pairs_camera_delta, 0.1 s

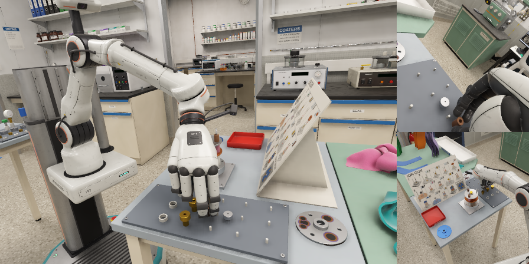R 21 174 546, 7 96 28, 2 28 -96, 16, tips 21 48 176, 33 85 178, 9 85 178, -14 57 94, -30 56 85. Base. Camera 373, -7 -94 -33

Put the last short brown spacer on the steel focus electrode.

position x=+0 y=+0 z=+0 grip=-3 thumb thumb_x=+0 thumb_y=+2 thumb_z=+0 index index_x=+0 index_y=-3 index_z=+0 middle middle_x=+0 middle_y=-2 middle_z=+0 ring ring_x=+0 ring_y=+0 ring_z=+0 little little_x=+1 little_y=-1 little_z=-1 | base forward=+0 left=+0 turn_left=+0.0
